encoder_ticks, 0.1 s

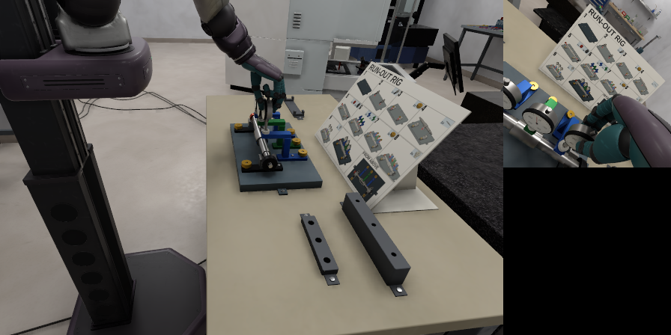R joints 57 46 54 136 39 -38 -65, 446 -39 1055, 4 -3 -100, 100 -6 4, 15, tips 15 36 126, 21 66 128, 2 65 130, -10 40 66, -22 39 60. Torso joints 880. Base. Camera 241 -740 1331, 20 81 -55, 98 -22 4
2693,2575,2662,3595,2492,1619,1305,15,15,36,126,21,66,128,2,65,130,-10,40,66,-22,39,60,880,0,0,2048

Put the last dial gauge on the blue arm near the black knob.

2689,2595,2653,3595,2474,1605,1310,0,16,72,109,21,49,123,4,48,123,-10,40,67,-21,39,60,880,0,0,2048
